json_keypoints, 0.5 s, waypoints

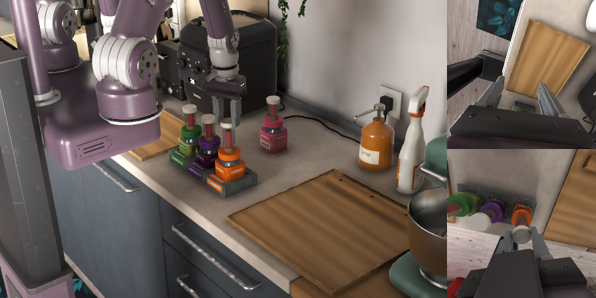R 409 -38 197, 1 0 -100, 40 -92 0, 39. L 323 381 179, -1 -1 -100, 99 16 -1, 69. Base. Camera -495 -1311 914, 51 73 -46, 81 -59 -5
{"right": {"points": [407.6, -38.0, 316.9, 397.3, -10.4, 196.9, 420.7, -64.7, 197.0]}, "left": {"points": [324.3, 381.7, 299.2, 366.9, 387.9, 178.7, 279.0, 373.6, 179.8]}, "base": [0.0, 0.0, 0.000]}

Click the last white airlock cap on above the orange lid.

{"right": {"points": [389.6, -46.2, 305.4, 394.8, -14.6, 186.7, 416.1, -63.3, 186.6]}, "left": {"points": [324.4, 381.2, 299.4, 367.0, 387.5, 178.8, 279.0, 373.1, 180.0]}, "base": [0.1, 0.0, 0.000]}
